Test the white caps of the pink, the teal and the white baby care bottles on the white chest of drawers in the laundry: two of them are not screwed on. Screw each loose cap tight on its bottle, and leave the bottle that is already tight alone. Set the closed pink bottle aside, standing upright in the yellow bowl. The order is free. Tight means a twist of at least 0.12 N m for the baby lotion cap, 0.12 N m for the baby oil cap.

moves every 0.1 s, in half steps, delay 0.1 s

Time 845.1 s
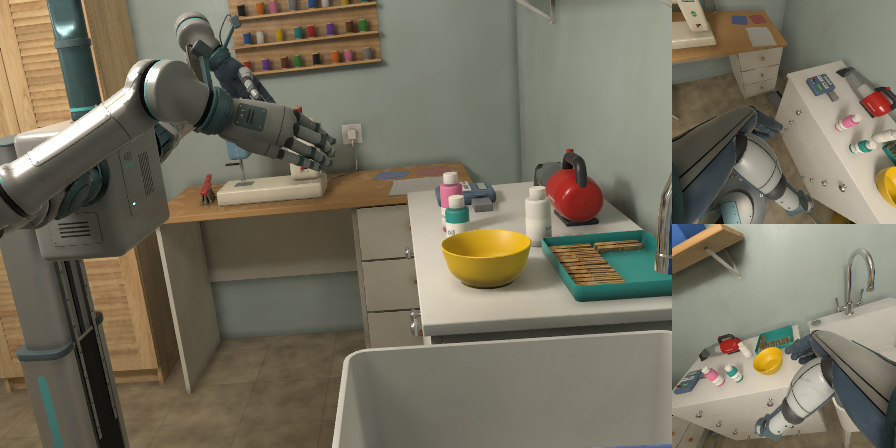C515 R484533498527556579592509462093t515490622i521603619m504605623r487605619l472601598e372544449 L461528624551567445474452416093t515510622i521397619m504395623r487394619l472398598e404533695

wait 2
Ri501500500r500493502l500498501
Ri502500500m501500500r500464501l501481507
Rm502500500r501442485l504457503
Rm502500500r503438464l509439482
Ri501500500r504460461l509451468
Rr503483471
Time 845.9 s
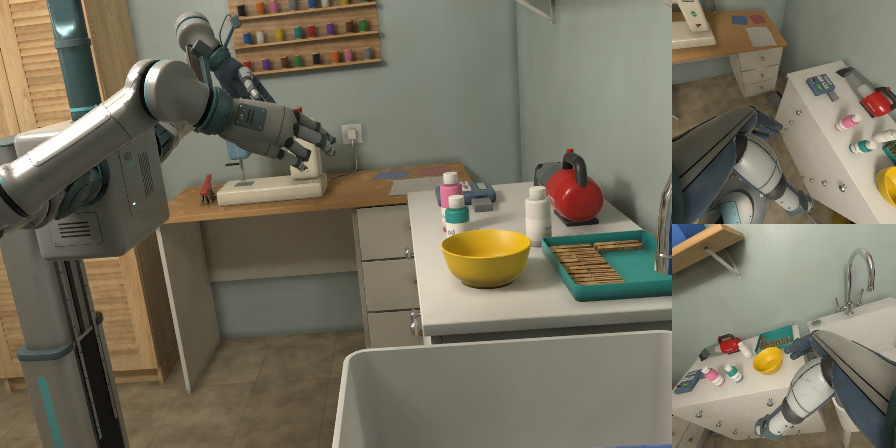C515 R484533498527556579592509462093t515490622i523603619m506605623r490540599l477548596e372544449 L461528624551567445474452416093t515510622i521397619m504395623r487394619l472398598e404533695

Rr501496487l503492483
Rt500501500i500499500m500499500l502498494 Lt500499500i500501500m500501500r500501500l500501500
R501498513505496497500t500512500i500490503m500488500r500500497l502499497 L506502499t500488500i500511503m500512500r500512500l500508504
R503496530512492495500i500490503 L517508498500500498500t500487502i500506502m500504501r500506500l500504502
R505490557524484487500t500511500m500489500l501500499 L534514494503502495500t500496500i500502501m500504500r500504500l500502501
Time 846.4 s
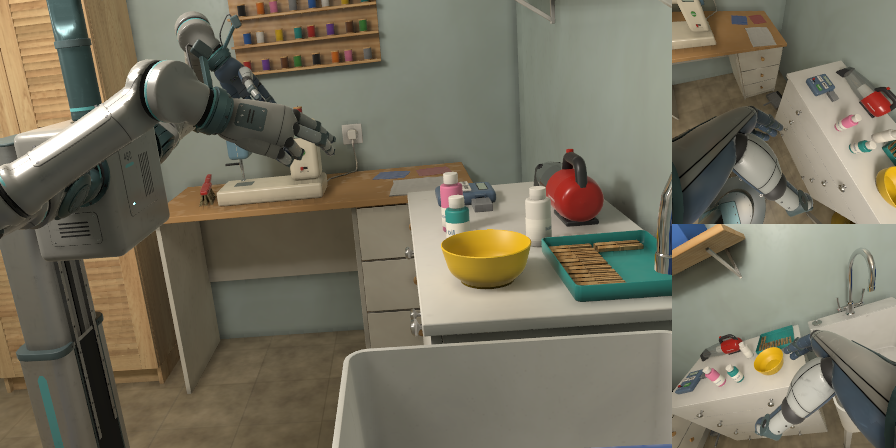C515 R484533500526553581593509464088t515496622i524598621m506599623r491532579l482532571e372544449 L462528624551566445473452416087t515504622i521402621m504401623r487401620l472403600e405533695

R507482584538478480500t500512500i500490502m500489500 L549520491504502493500t500497499i500501500m500504499r500503500l500503502
R514474588553484474500t500511500i500488501m500489500 L563530486504502491500t500500499i500504501m500503499r500504500
R523468577567496470500t500505500i500497501m500498500r500499499 L572538482507504487500t500498500i500503501m500504500
R522478548555504478500t501519498i499491501m500491499r500499496l501500497 L559532483505504487500t500499500i500501500m500502500r500502500
R515494516529508490500t500499500i500497500m500497500r500499500l501500500 L531518489502502492500t500493500i500501500m500503500
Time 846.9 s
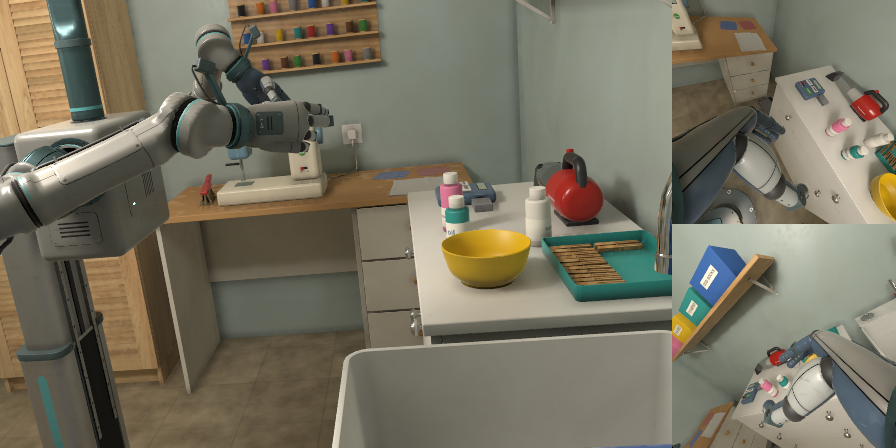C515 R488525521523509597597500477061t515511622i524586623m506586623r491532578l482532571e375543448 L477536620555565447467459415079t515499622i521406622m504405623r488406620l472407603e409533694

R506500499515508497500t500498500i500498500l500500501 L512508495501500496500t501477499i500510502m500507500
R503502497508506500500t499494500i500503499 L507504497t500499500i500501500m500501500
R507502497506506499500t500499500 L509506498502500499500t500507500i500499500m500499500
R509504498506506499500i500501499 L511506496503500497500
R509504498508506500500t500505499m500497499 L509506496m500498500
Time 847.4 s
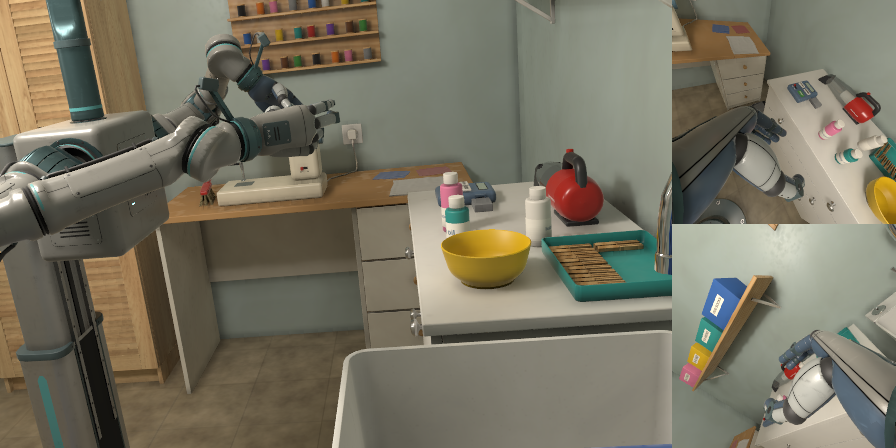C515 R490525521530496595596501470055t515513622i523584623m506582623r491531578l481532571e375543448 L481538619557564448465461415071t515494622i521408622m504408623r488406620l472407603e411532693

R507502497508506500500t500500499i500498500m501500500 L507506497500502498500
R505502497506506499500t500499500m500501500 L509506498500502498500
R505502497506506499500 L509506496500500498500
R504500499506504499500m500501500 L509506496500500498500
R504500499506504499500e502492499 L509506496500500498500
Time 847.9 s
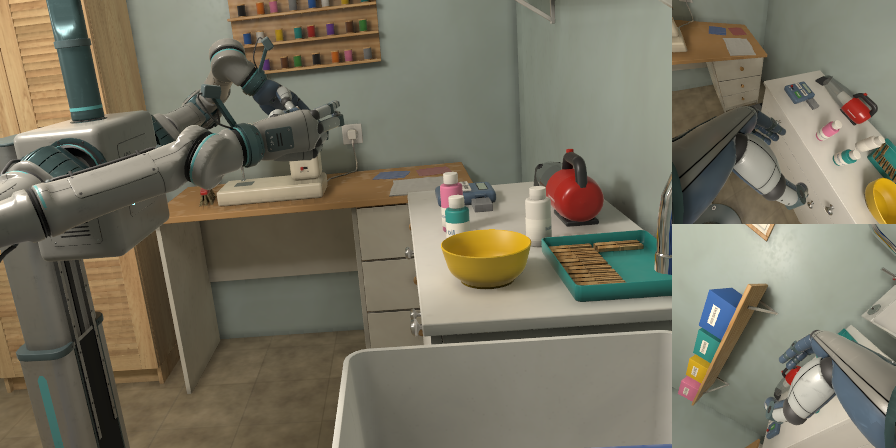C515 R492525520534490593594502466054t515513622i523582623m506582623r491531578l481532571e375543448 L483539618558563448464462415076t515498622i521407622m504407623r488406620l472407603e411532693

R506502499508506500500 L509506498501500496500
R507504497508508500500 L509506498
R509504498506508501500e502492500 L509508498502502499500e507506497
R507504497506508501500 L507508496e509514496
R511504496506510499500 L512510495500500498500
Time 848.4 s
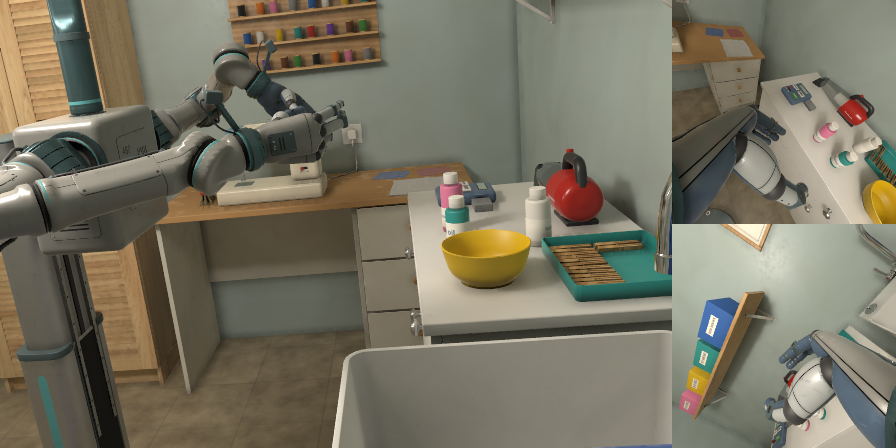C515 R493525520539484591592504461055t515513622i523582623m506582623r491531578l481532571e376540448 L486541617559562448462464415076t515498622i521407622m504407623r488406620l472407603e412532693

R518504492502518500500 L523512489502502492500
R524512485498526501500 L532528487506504491500
R527520482495530505500 L534534485507504489500
R530518487486530505500 L539538484505504487500
R532508495468528505500 L546548480508504481500
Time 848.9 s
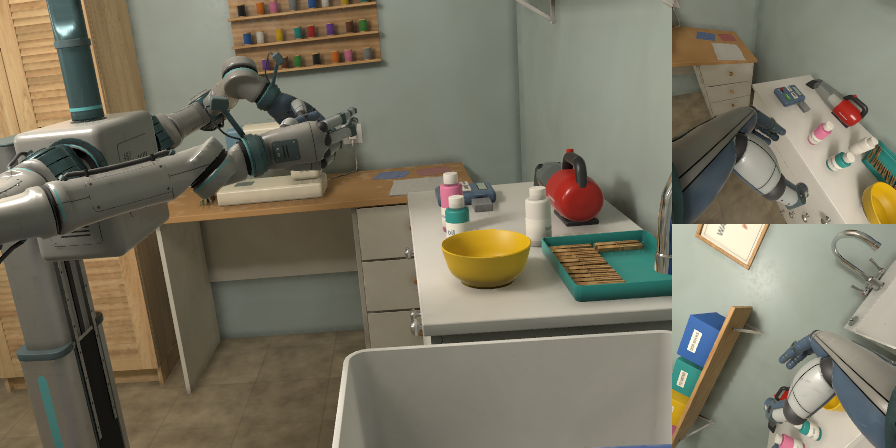C515 R500529516558486580581506442055t515513622i523582623m506582623r491531578l481532571e380540448 L494548614562559449457471414076t515498622i521407622m504407623r488406620l472407603e417533692

R530502505453526507500e541484501 L555558478511506480500
R524508512441520515500e542490504 L564558474511506480500
R519518517431514523500e542486504 L572556474509506480500
R508528520428506528500 L576554475508506481500
R494538527426500536500 L573554476508504481500
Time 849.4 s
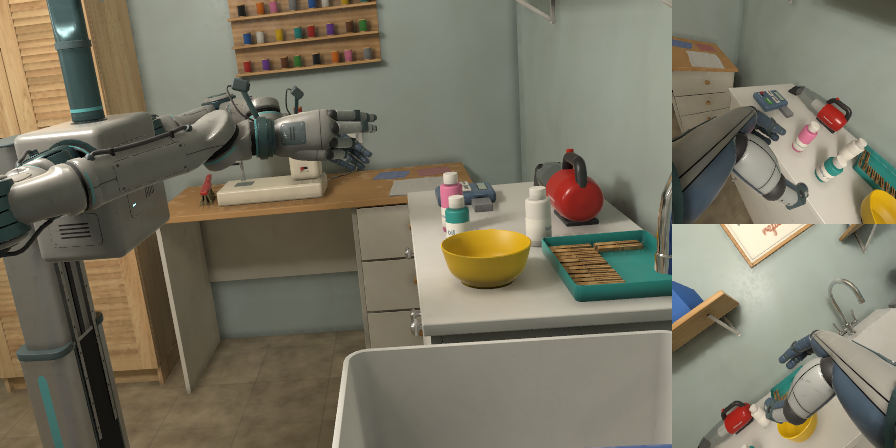C515 R507533517571526566570485431055t515513622i523582623m506582623r491531578l481532571e389536449 L509561608569553450449485415076t515498622i521407622m504407623r488406620l472407603e426535687

R479542530422490541500 L572554474508504483500
R464548533423480546500 L572554472508504485500
R447550533427470549500 L573552468507502489500
R437548532431462549500 L568550465504502493500
R429540531439458549500e530460521 L557544466e544524455
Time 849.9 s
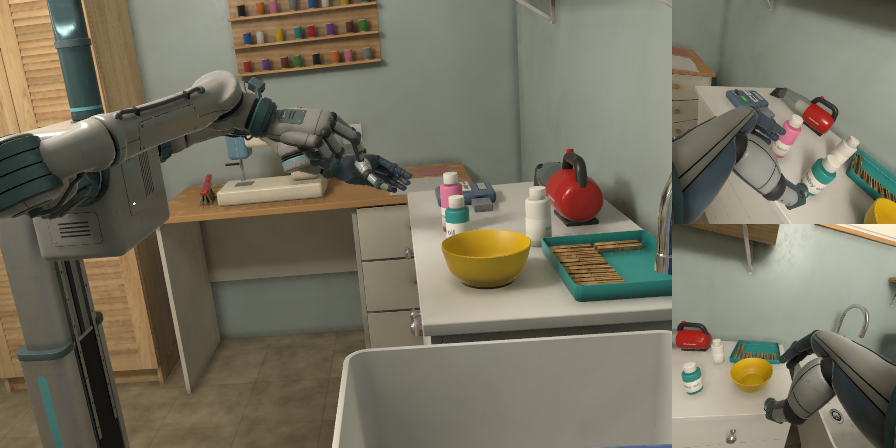C515 R498547524541585533587475458055t515513622i523582623m506582623r491531578l481532571e399525453 L530575600574546451445499417076t515498622i521407622m504407623r488406620l472407603e441538677

R430530527451460544500 L546536472
R446518520466466533500 L533526481
R462510512478476522500 L522516487
R483504504491488512500 L510508494
R496502501
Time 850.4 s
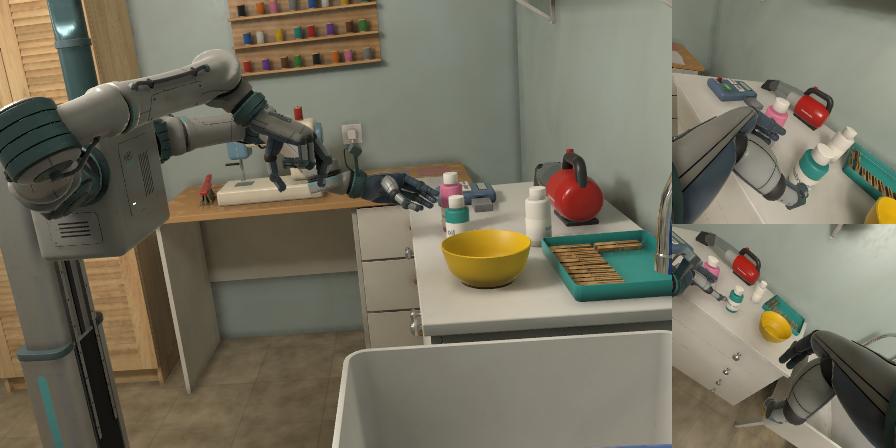C515 R480555530501600500600499496055t515513622i523582623m506582623r491531578l481532571e405516458 L541585593574545451444500417076t515498622i521407622m504407623r488406620l472407603e450543667

R500500500500500500500
hold
L505502497
L525512483
L544524471
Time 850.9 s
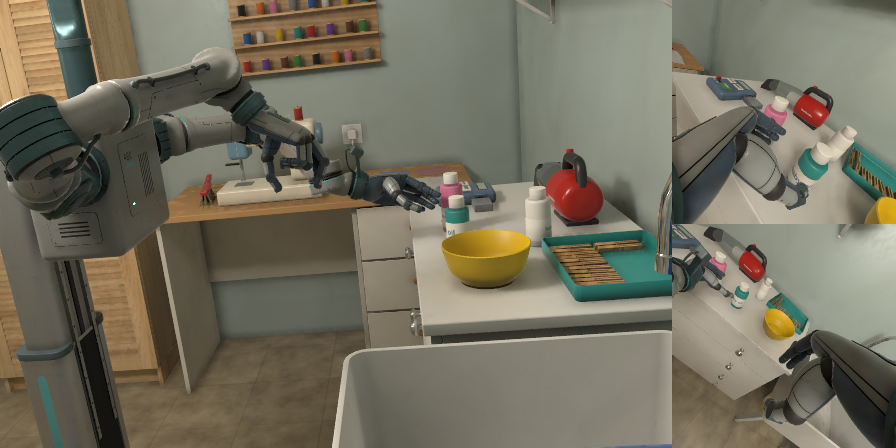C515 R480555530500600500600500497055t515513622i523582623m506582623r491531578l481532571e405516458 L542585592574545451445500417076t515498622i521407622m504407623r488406620l472407603e450543666

L553532465
L551532467
L537522474
L522514485
L512506495
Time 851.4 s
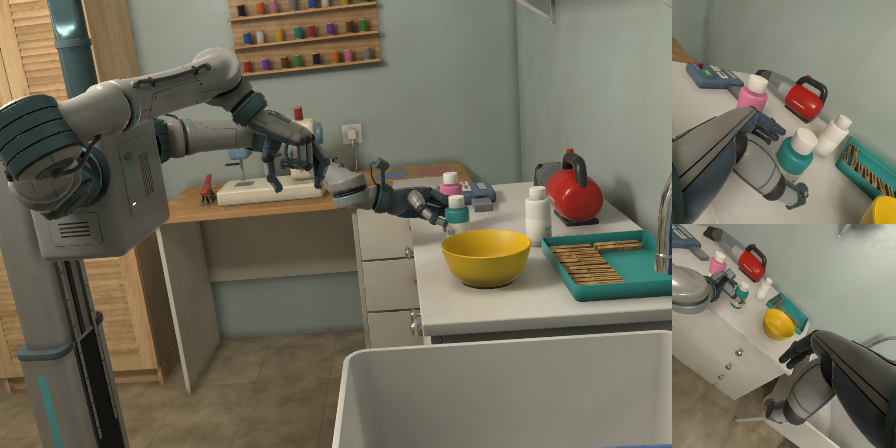C515 R480555529500600500600500497055t515513622i523582623m506582623r491531578l481532571e405516458 L554592584574545450444500417076t515498622i521407622m504407623r488406620l472407603e457547654

hold
L500500500
hold
Lt500492500i500507501m500507500r500506500l501506502
Lt500487500i500512501m500512500r500511500l501510503
Lm500512500
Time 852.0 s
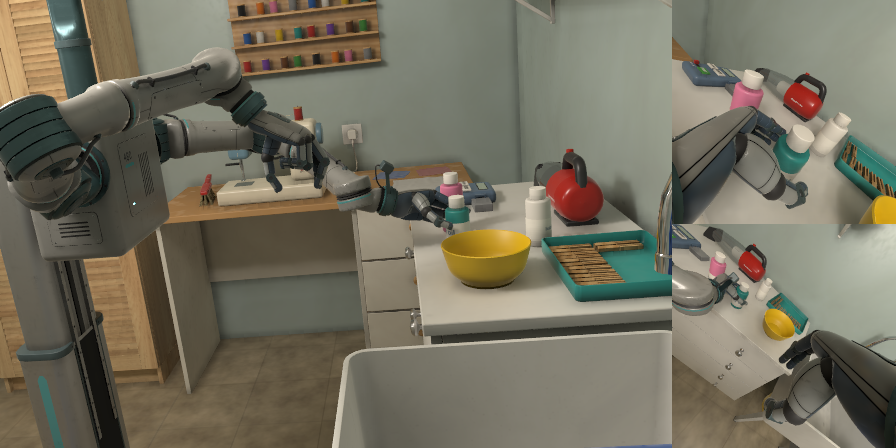C515 R480555529500600500600500497055t515513622i523582623m506582623r491531578l481532571e405516458 L556593583574545451445500417069t515495622i521411623m504410623r488409620l472410604e457548652

Lt500492500i500512500m500512500r500510500l500507502
Lt500496500i500511500m500512500r500511500l500505502
Lt500496500i500511500m500512500r500512500l500506501
Lt500504500i499500500m500500499r500507499l500508501
Lt501487497i500504499m500500499
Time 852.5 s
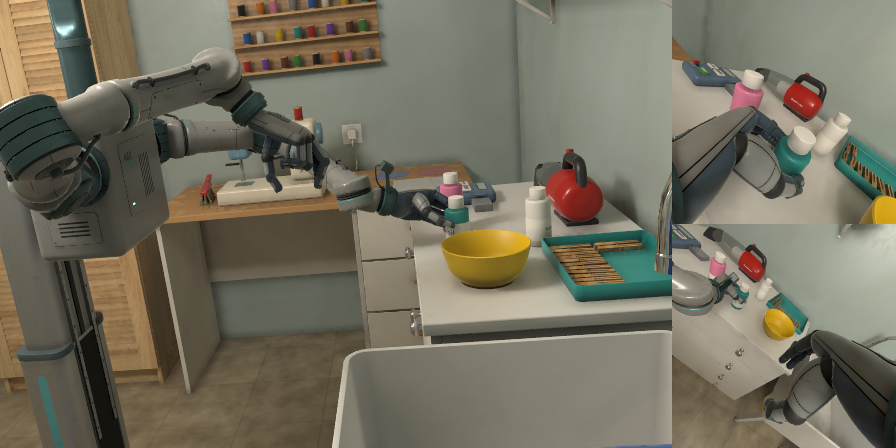C515 R480555529500600500600500497055t515513622i523582623m506582623r491531578l481532571e405516458 L556593583574545451445500417047t515488623i521426623m504426623r488428620l472423607e457548652

Lt502471492i500511498m500503498
Lt503465489i500518496m500510497
L500496500t502470491i499520496m500512497r500506499
L500480500t502467489i499526494m501518496l500506500e499496504
L493464496500502500500e495490513
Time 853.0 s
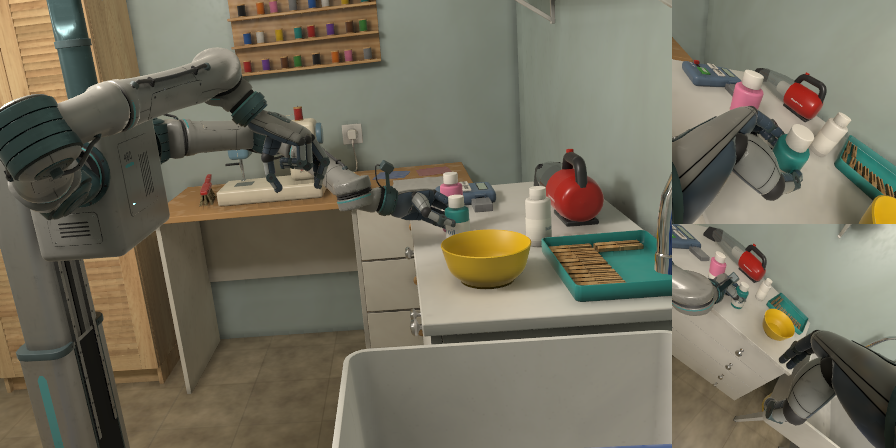C515 R480555529500600500600500497055t515513622i523582623m506582623r491531578l481532571e405516458 L555592583574545451445500417043t516482622i521425623m504425623r487428619l472426607e457548652

L464460485500506500500t502466488m501516496
L435466472500512500500t503464487i499523495m500514496r501504499
L411478460500518500500
R499500504500498500500 L399486456500522500500
R504500517500486500500 L394490452500522500500e482498531
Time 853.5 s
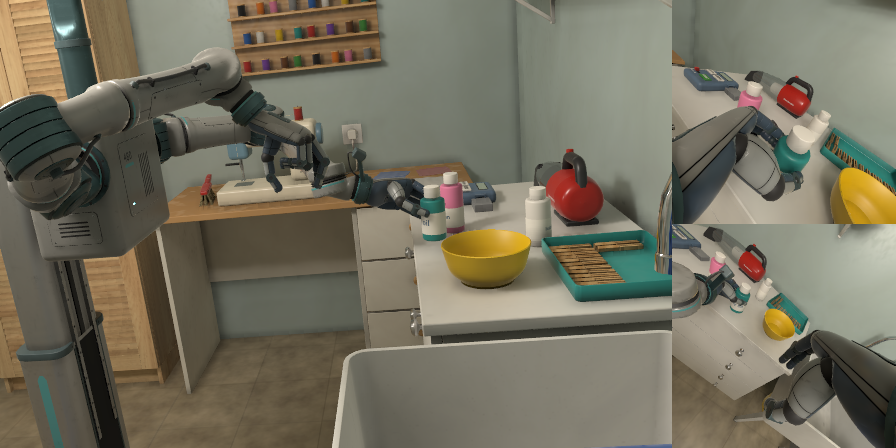C515 R480555530500600500600500497055t515513622i523582623m506582623r491531578l481532571e405516458 L537584575567546442434500425042t516484622i520427623m503427623r488430619l472432607e454542660

R510498535500470500500 L394492452498522500500e486502523
R514496555498454500500 L394496452498522500500
R516498570500444500500 L393498450500522500500
R518508572500448500500 L395498450500524500500
R513522565500458498500 L397502451500524500500
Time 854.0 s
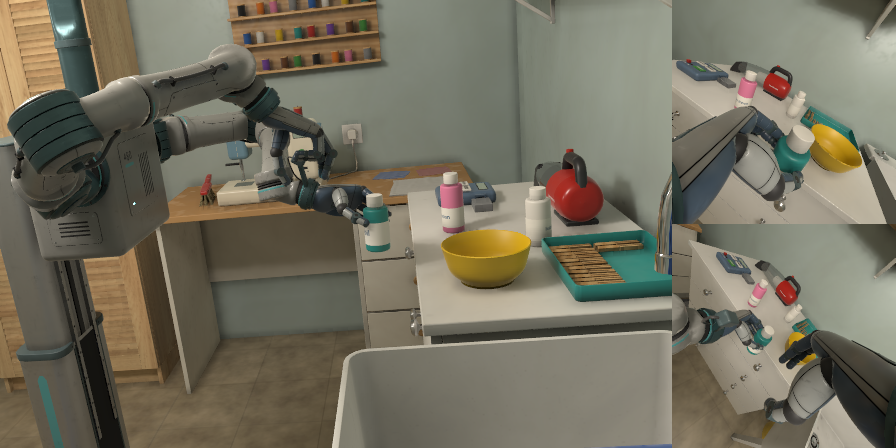C515 R484555545499600499593501538055t515513622i523582623m506582623r491531578l481532571e414515462 L507583562554546429420500440042t516484622i520427623m503427623r488430619l472432607e452541663

R507532547502476499500 L404502455498520500500t501464487r500503500e509504490
R502532525502492500500 L417500460498518500500e510506486
R502518509 L436500468500514500500e509502488
R500506502 L458500480500510500500e507500487
L480500491r500505499e501502496
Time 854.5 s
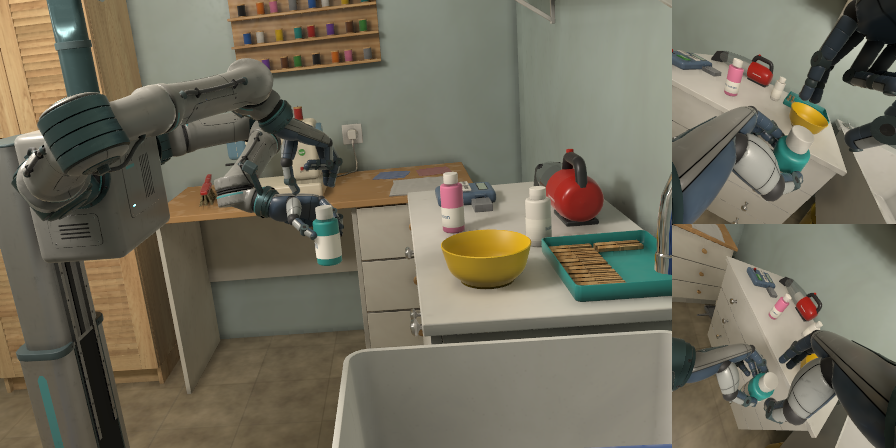C515 R485561552500600500588500548055t515513622i523582623m506582623r491531578l481532571e418517465 L486583553543545422412500452042t515483622i520427623m503427623r487430619l472432607e454542660

R500500500
hold
hold
R503520497496500501500t500505500i500494500m500495500
R505542495493500503500
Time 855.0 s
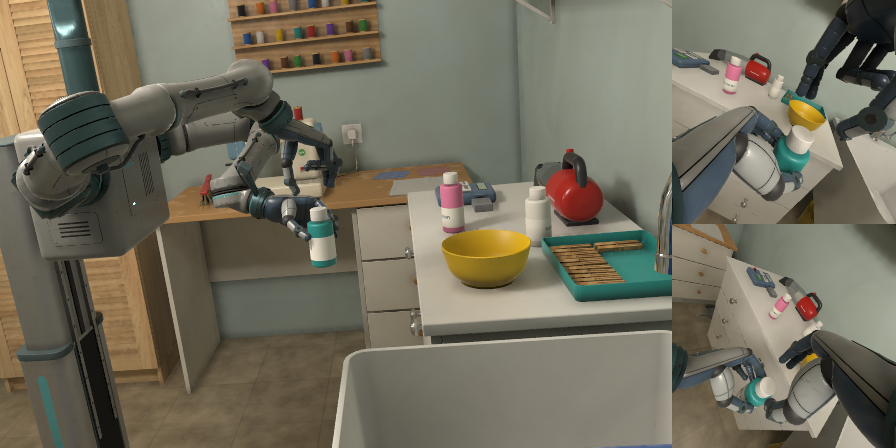C515 R485563551499600499588501547053t515513622i523581623m506581623r491531578l481532571e419517465 L486583552542545421412500453042t515484622i520427623m503427623r487430619l472432607e454542660

R504550499m500495500
R502546500
R500532498
R499516498t500501500
R498506500i500498500m500498500r500500499l501500500
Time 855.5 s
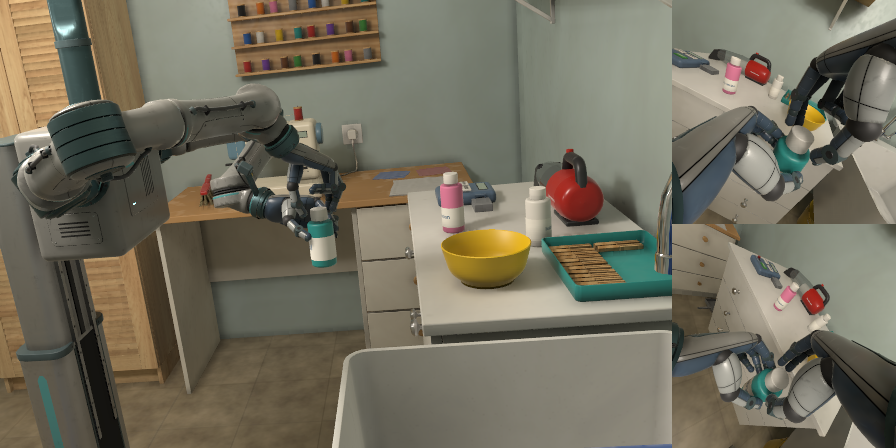C515 R486573551499600497588503547044t515518622i523576623m506577623r491531578l481532571e420519465 L486583552542545421412500453042t515484622i520427623m503427623r487430619l472432607e454542660

Rt501510498i500493500m500493499r500500497l501500497
Rt500501500i500499500m500498500r500500499l501500500 L500500500
Ri500502500m500502500
Rt499503501i500495500m500495500r500500501
Rt499511500i500489500m500489500l500501501 Lt501464487m501515495
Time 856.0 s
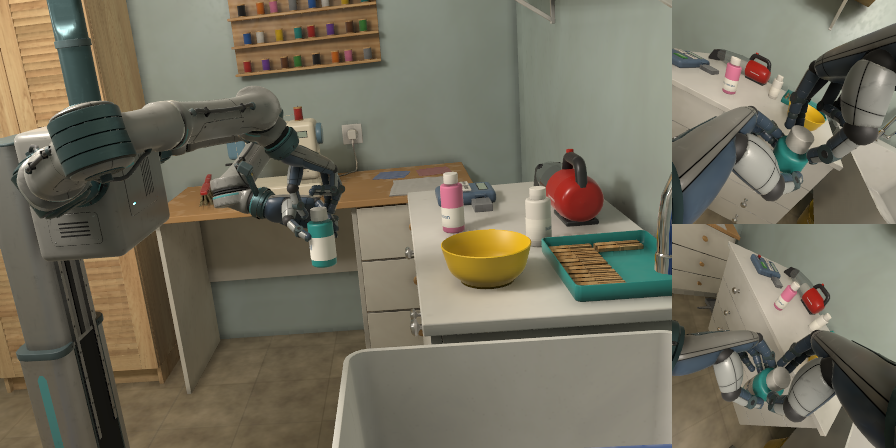C515 R486573551498600497588503547038t515521622i523574623m506574623r491531578l482532570e420519465 L486583552542545421412500453042t515484622i520427623m503427623r487430619l472432607e454542660

Rt500512500i500488500
Rt500501499i500500499m500501499
Rt501507497i499499499m500500498r500500497l501500498
Rt502515494i499495498m499495497r500499496l502499496
R500500500500502500500t502516494i499492497m499492497r500499496
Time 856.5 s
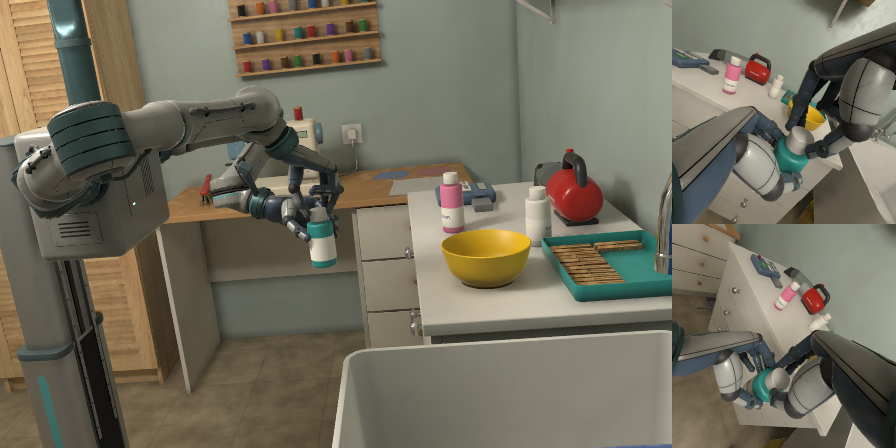C515 R486573551499600497588503547026t515528621i523569623m506569622r492531576l482532568e420519465 L486583552543545421412500452042t514484622i520427623m503427623r487430619l472432607e454542660

R500500500500514500500t502517495i499488497m499489497r500499496l502499496e505502503
R500500500499526498500m500490497r500499496l502499496
R500502500499530498500r500499496
R500500500500530500500r500499496l501499496
R500500500500518500500r500499496l501499496
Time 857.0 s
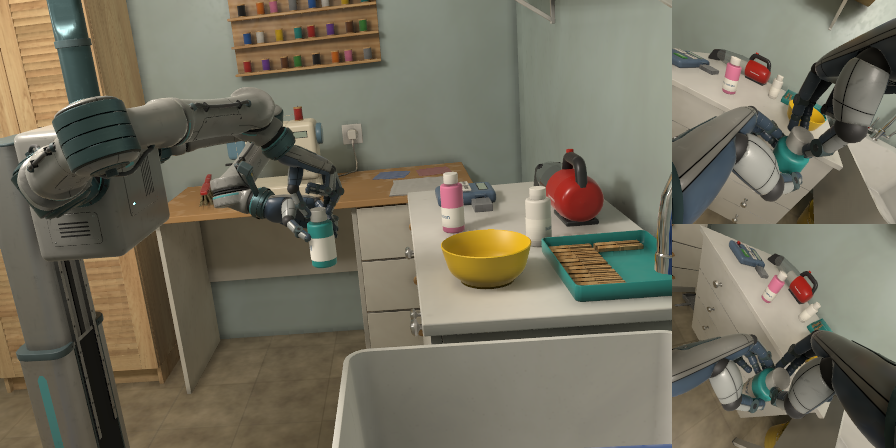C515 R486573551499600497596502527025t515528621i524568623m506567622r492529571l484530562e422518467 L486583552542545421412500453042t514484622i520427623m503427623r487430619l472432607e454542660

hold
R500500500t502518494r500499496l500500498
hold
R500500500500504500500r500500496l500501499
R500500502500516500500
R500500502500532500500
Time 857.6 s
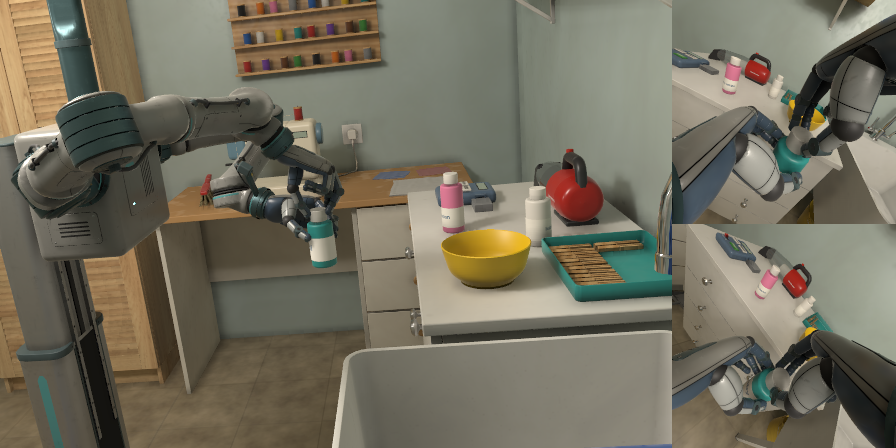C515 R486573551499600497597502522024t515528621i524567623m506567622r492528566l483530558e423516469 L486583552542545421412500453042t514484622i520427623m503427623r487430619l472432607e454542660

R500502502499550498500r500500497l500501499
R500502502499566498500
R501502502499578498500
R501502502499584498500e539466577
R500502502499586498500
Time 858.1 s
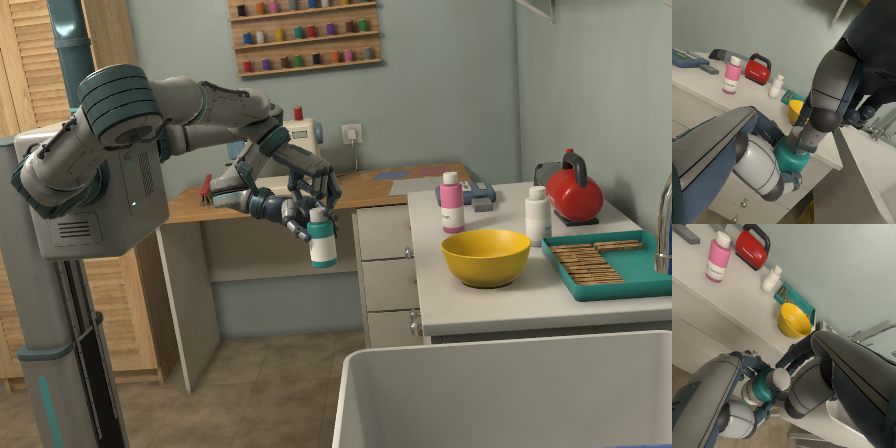C515 R486573551499600497594500465024t514528621i524567622m506567622r492528564l483531556e431507483 L486583552542545421412500452042t514484622i520427623m503427623r487430619l472432607e454542660

R500502500499588498500
R500502500499588498500
R500502502499588498500
R501502502498586500500
R502502500498586500500
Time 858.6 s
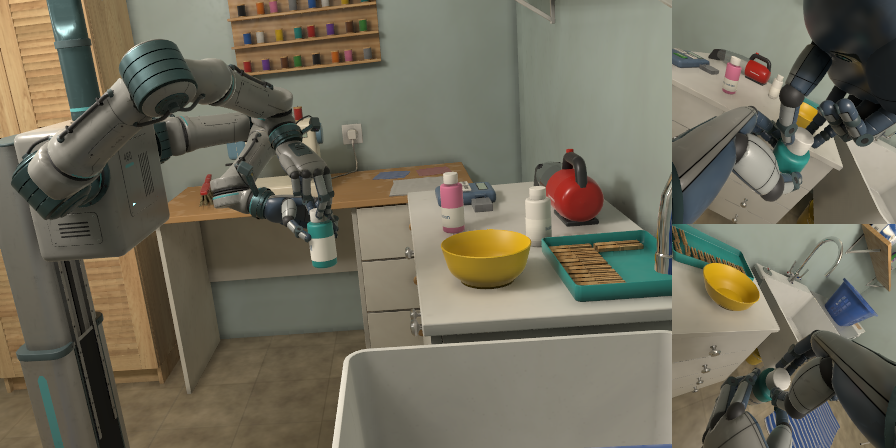C515 R486573551499600497538497408024t514528621i524567622m506567622r492528564l483531556e438503504 L486583552542545421412500453042t514484622i520427623m503427623r487430619l472432607e454542660

R500504500499588498500t505518494e523518551
R500502500499588498500
R502504499500586498500e514516538
R502504500500586498500e508508535
R500502500499586498500e506508528
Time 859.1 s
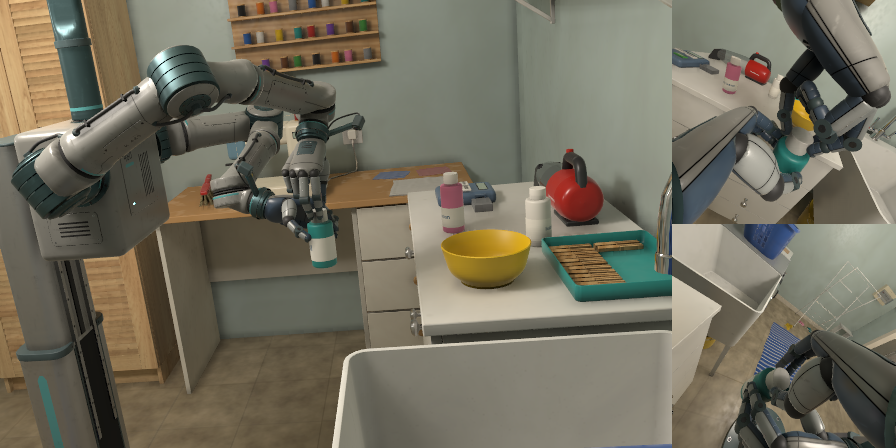C515 R486574551499600497465497406024t515528621i524567623m506567622r492528564l483531556e442506514 L486584552542545421412500453042t514484622i520427623m503427623r487430619l472432607e454542660

R500502498499586498500e507512514 Lt503464488i501522495
R502502499500586498500
R502502499500586498500e515532473
R500502498500586498500
R500502498500586498500
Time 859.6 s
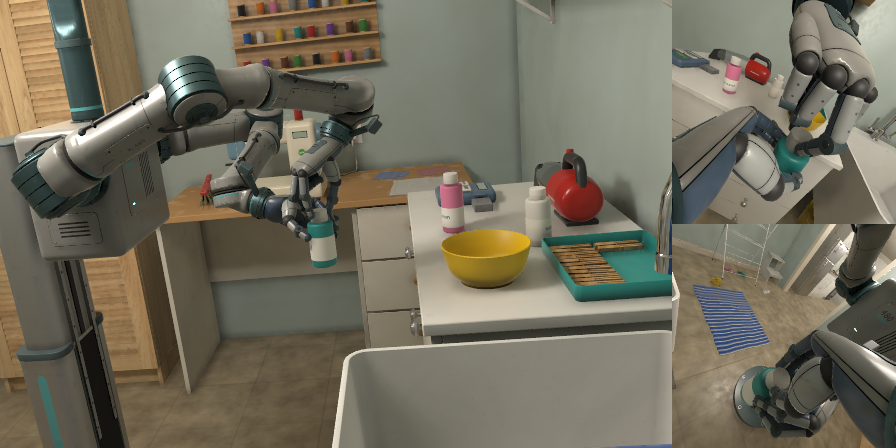C515 R487574552499600496407498462024t515529621i524568623m506567622r492528564l483531556e445511515 L486583552542545421412500453042t515484622i521427623m503427623r487430619l472432607e454542660

R501502496500586498500
R501502496501586496500
R500500498501588496500
R500500498501588496500
R500500498501588496500
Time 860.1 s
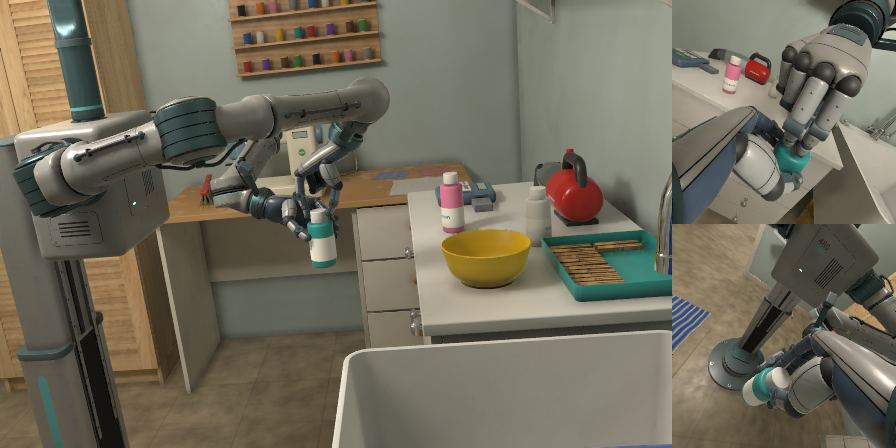C515 R487574551499600496409501542024t516529621i524568623m506567622r492528564l483531556e445525495 L486583552542545421412500453042t515484622i522427623m504427623r487430619l472432607e454542660

R499500498500586498500
R499500498500582498500
R500500500500576498500
R500500500500566498500
R500498500502554499500
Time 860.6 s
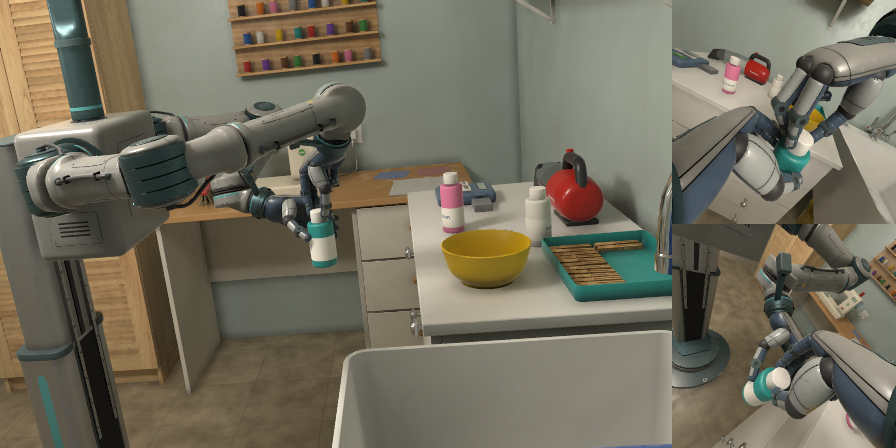C515 R486574551498600496471504596024t512529621i525567623m506568622r492528564l483531556e434535473 L486583552542545421412500453042t515484622i522427623m504427623r487430619l472432607e454542660

R500500500502540499500
R502500500500528498500t510517495i497490498
hold
R500500500500506500500t511517494i497489497 Lt504464488m501516495
hold
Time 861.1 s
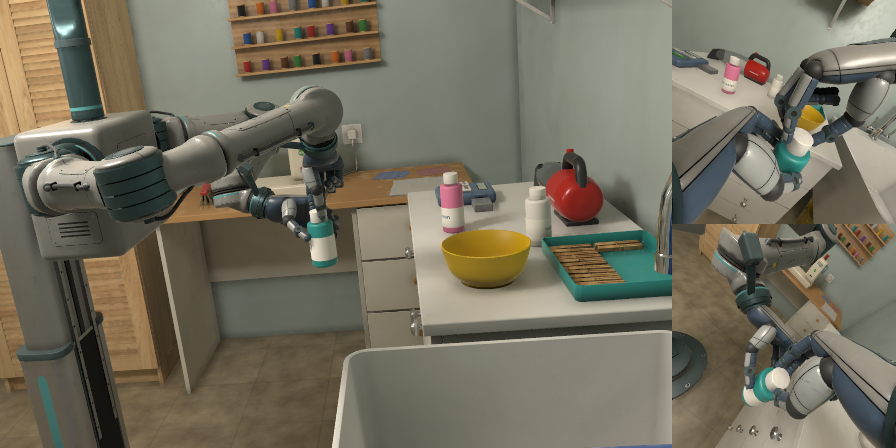C515 R486574551499600497497503600023t510529621i525567623m506567622r492528564l483531556e430536469 L486583552542545421412500453042t514484622i522427623m504426623r487430619l472432607e454542660

Rt512518494
R500500500500500500500t509513496i498491498m500494498
R500500500500494500500t503504499i499497499m500498499
R500500500500490500500t500499500i500501500m500501500r500500501
R502498500500490500500t500497500i500503500m500503500r500500501 Lt505464487i498522494m500516494r501505499
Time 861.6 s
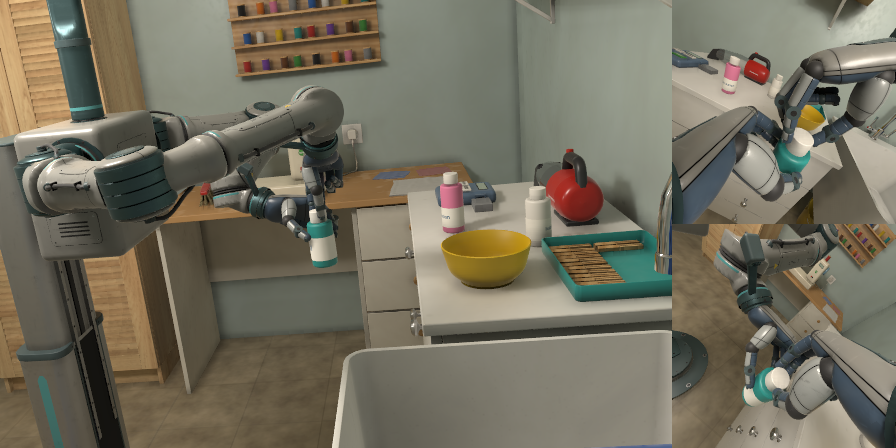C515 R486574551499600497493503600025t511528621i525568622m506568622r492528564l483531556e431536470 L486583552542545421412500453042t515484622i522427623m504426623r487430619l472432607e454542660

R500494500500492500500t500495500i500505500m500505500r500500499 L500498500500498500500
R498478500t502484500i500514500m500515500r500501505l500500506
R499462498500494500500t503487500i499513500m500512500r500501506l500500509 L502500500
R495452486500470500500t503491500i499508500r499501505l499501510 L509500506500498500500
R492448473502444500500t502497500m500502500r499502507l499501505 L520500511500496500500
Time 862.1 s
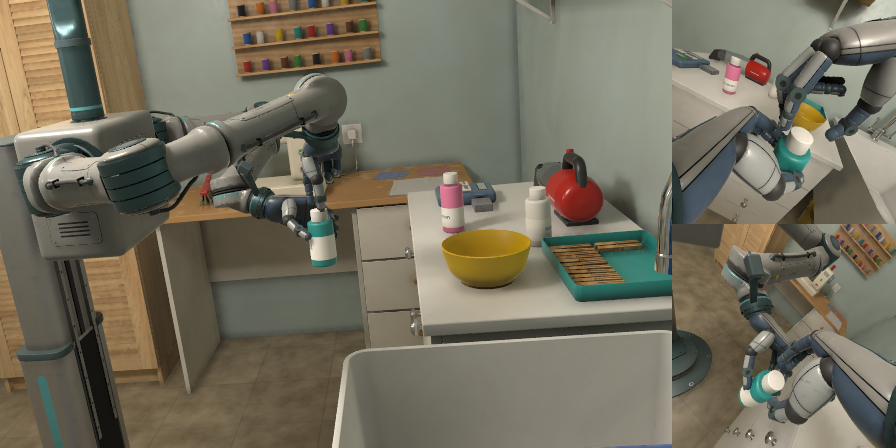C515 R486567549499600497479503598054t513514621i524583623m507582622r492529571l482531564e432532472 L487583553543545422412500452042t517484622i521427623m504427623r488432619l472432607e454542660

R488454462502422500500t502499501r499502506l500502504 L535498517500492500500
R488464456502410500500r500501503l500501502 L546500521500490500500
R488474456502408500500r500501503l500500504 L555500527500488500500
R487480460501412502500l500500504 L561498531500488500500t501464487i499522495
R486484462500414502500l500500502 L564498532500486500500e495504511
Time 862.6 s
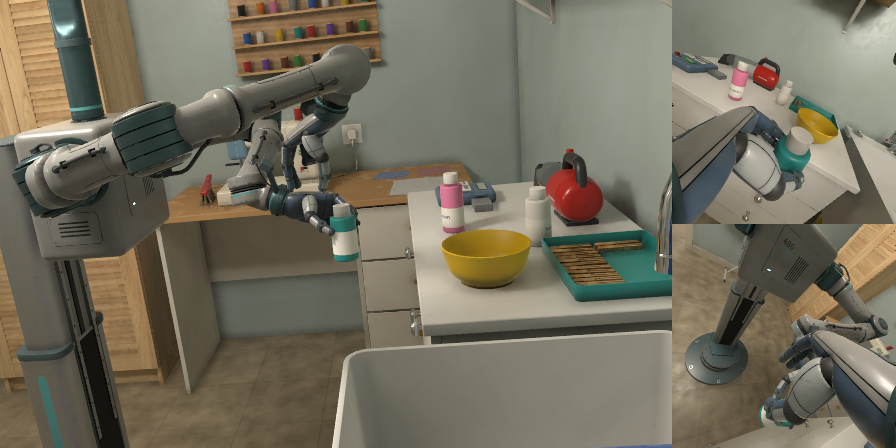C515 R483558539501600500420501561055t515513622i524583623m507582623r492531577l482532568e436523479 L498583558549545426417500445042t517484622i521427623m504427623r488432619l472432607e453541662

R488490464498412500500l500500502e493410558 L568498533500486500500e496508507
R489494467498408500500e481390574 L570500533500486500500
R492494471498404501500e475400580 L574500536500484500500
R493496478498400501500e471416579 L579502539500482500500t500464488
R497498487496398499500e471436563 L582502538500482500500
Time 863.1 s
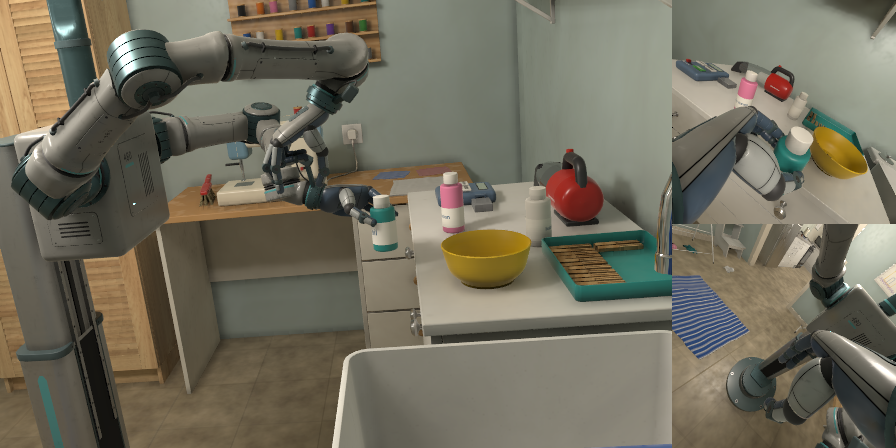C515 R480555530500600501405500470055t515513622i524583623m507582623r491532578l481532571e431496500 L521584568560545434426500432042t517484622i520427623m504427623r488432619l472432607e452542663

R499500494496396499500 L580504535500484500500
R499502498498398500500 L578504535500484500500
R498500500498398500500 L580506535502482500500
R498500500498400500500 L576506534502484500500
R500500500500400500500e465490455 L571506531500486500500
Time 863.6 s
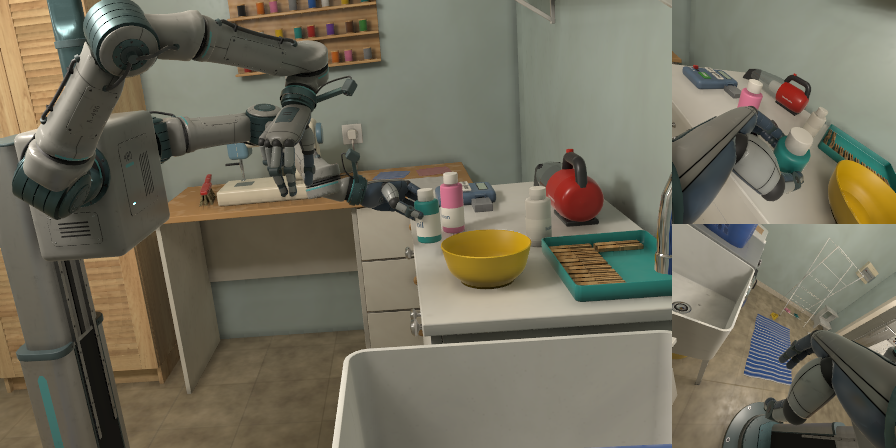C515 R480555530500600500472500404055t515513622i524583623m507582623r491532578l481532571e422486501 L544585578569546444438500422042t516484622i520427623m504427623r488432619l472432607e455543658

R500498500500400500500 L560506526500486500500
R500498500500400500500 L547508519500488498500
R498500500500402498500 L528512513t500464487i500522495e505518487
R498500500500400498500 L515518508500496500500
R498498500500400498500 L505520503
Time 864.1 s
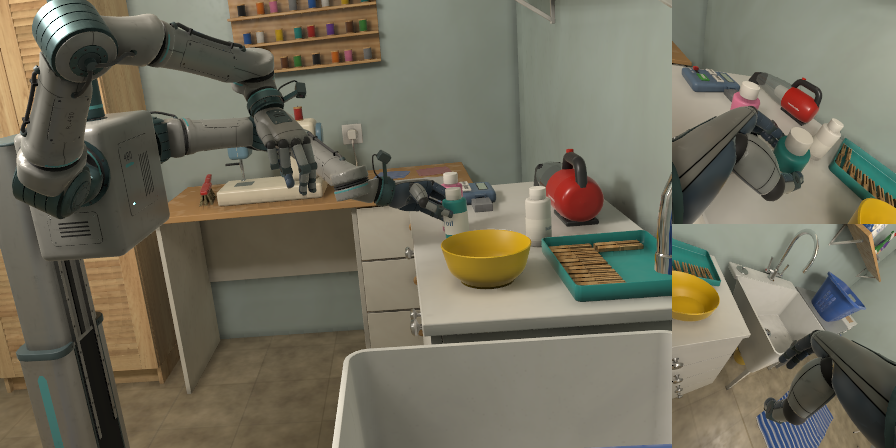C515 R480555530500600500563500422055t515513622i524583623m507582623r491532578l481532571e411488482 L555588583574545450445500417028t514475621i520432622m504432621r488433619l472432607e457547653

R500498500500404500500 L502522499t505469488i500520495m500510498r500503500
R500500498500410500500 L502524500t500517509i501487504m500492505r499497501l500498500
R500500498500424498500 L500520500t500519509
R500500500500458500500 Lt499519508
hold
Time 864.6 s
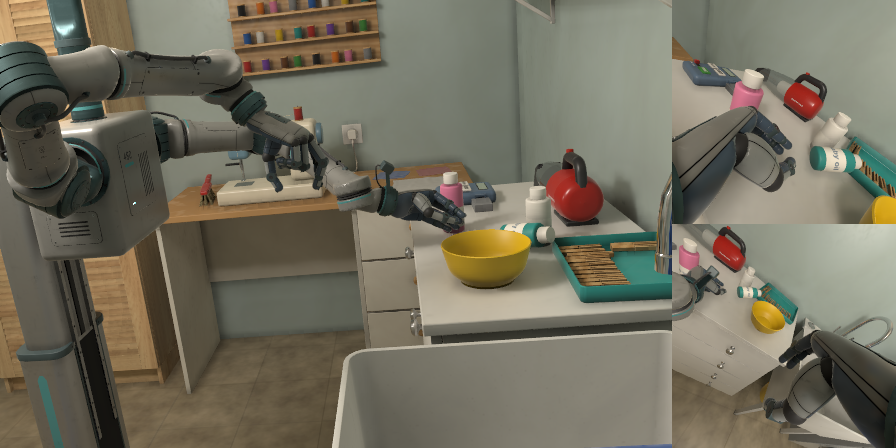C515 R480555529500600500599500484055t515513622i524583623m507582623r491532578l481532571e401501464 L555593583574545451445500417022t515470621i521433623m504433623r487432619l472430607e457549652

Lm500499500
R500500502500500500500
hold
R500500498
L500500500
